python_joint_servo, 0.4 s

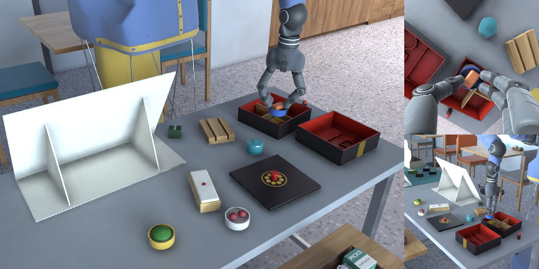R joints 110 21 -117 102 -69 16 -40, 746 -53 112, -4 -2 -100, -88 -47 5, 32, tips 0 -27 176, 15 27 178, -15 27 178. Torso joints 634. Camera 1362 -987 653, -61 60 -52, 70 71 0
arm.servo_j([1.915, 0.371, -2.048, 1.776, -1.198, 0.279, -0.691])
arm.gripper.move(0.032)
arm.move_thumb(0.000, -0.027, 0.176)
arm.move_index(0.015, 0.027, 0.178)
arm.move_middle(-0.015, 0.027, 0.178)
torso.move(0.634)

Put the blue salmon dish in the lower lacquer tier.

arm.servo_j([1.892, 0.231, -2.014, 1.691, -1.210, 0.310, -0.693])
arm.gripper.move(0.017)
arm.move_thumb(0.000, -0.017, 0.173)
arm.move_index(0.015, 0.019, 0.176)
arm.move_middle(-0.015, 0.019, 0.176)
